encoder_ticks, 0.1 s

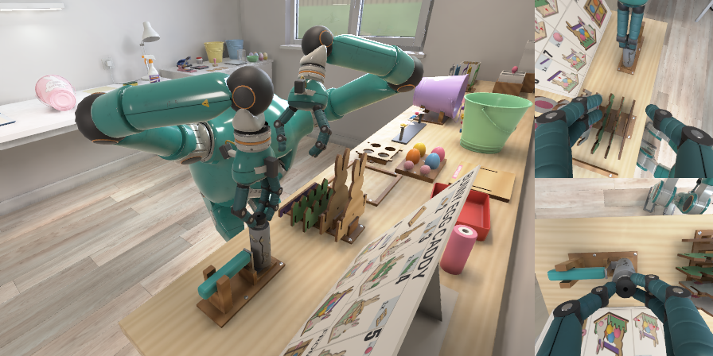R joints -13 137 74 91 122 -99 -63, 497 -251 920, 0 1 -100, -31 95 1, 18, tips 0 -18 145, 12 17 147, -12 18 147. L joints 151 48 -61 109 -76 84 -48, 412 -88 989, 28 -42 -86, -86 -51 -3, 59, tips 0 39 145, 12 -37 146, -12 -37 146. Torso joints 227. Base. Camera 883 -472 1261, -73 46 -50, 55 84 -3
1897,3612,2888,3086,3434,921,1330,18,0,-18,145,12,17,147,-12,18,147,3771,2594,1354,3291,1186,2999,1502,59,0,39,145,12,-37,146,-12,-37,146,227,0,0,2048

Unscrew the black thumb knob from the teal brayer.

1861,3610,2935,3084,3411,906,1031,4,0,-6,140,12,6,143,-12,7,143,3771,2593,1354,3290,1186,2999,1502,59,0,39,145,12,-38,146,-12,-38,146,227,0,0,2048
